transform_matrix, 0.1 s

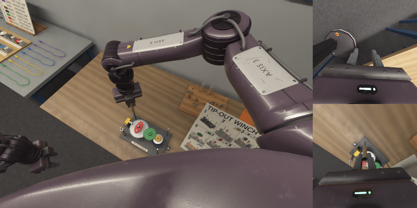R 462 52 1048, 0 0 -100, 15 -99 0, 15. L 287 418 960, 0 0 -100, 95 32 0, 41. Base. Head -10 60. Camera 121 -8 1616, 49 -9 -87, -17 -98 0
right matrix: 0.988 0.154 0.003 0.462 0.154 -0.988 0.001 0.052 0.003 0.000 -1.000 1.048; gripper: 0.015
left matrix: -0.318 0.948 0.001 0.287 0.948 0.318 -0.005 0.418 -0.005 -0.001 -1.000 0.960; gripper: 0.041
base: 0.000 0.000 0.000
head: -0.174 1.047

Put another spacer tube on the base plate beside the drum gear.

right matrix: 0.988 0.154 0.003 0.462 0.154 -0.988 0.000 0.051 0.003 0.000 -1.000 1.035; gripper: 0.000
left matrix: -0.318 0.948 0.001 0.287 0.948 0.318 -0.004 0.418 -0.004 0.000 -1.000 0.960
